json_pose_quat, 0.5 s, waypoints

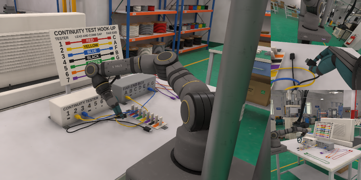R 421 -36 68, -28 -38 -88, -82 57 1, 7, tips 13 25 104, 13 52 105, 6 38 53. Base. Camera -200 564 525, 63 -68 -37, -73 -68 3
{"arm": {"position": [0.421, -0.036, 0.068], "rotation": [0.216, 0.452, -0.859, 0.105], "gripper": 0.007, "thumb": [0.013, 0.025, 0.104], "index": [0.013, 0.052, 0.105], "middle": [0.006, 0.038, 0.053]}, "base": [0.000, 0.000, 0.000]}

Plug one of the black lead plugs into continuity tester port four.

{"arm": {"position": [0.451, -0.027, 0.068], "rotation": [0.166, 0.724, -0.645, 0.177], "gripper": 0.000, "thumb": [0.014, 0.040, 0.099], "index": [0.015, 0.038, 0.100]}}
